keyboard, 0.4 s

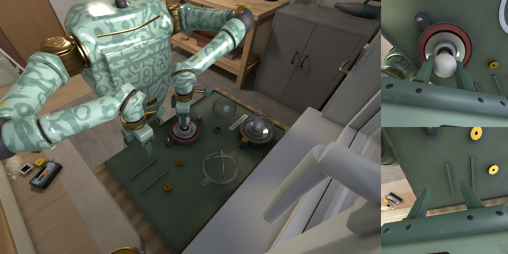R -165 536 385, 0 100 0, 70 1 -71, 61. L -24 553 529, 0 100 2, -5 2 -100, 42. Base. Camera 649, 0 75 66, 100 0 0

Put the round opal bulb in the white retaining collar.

L> f10 s1 x10
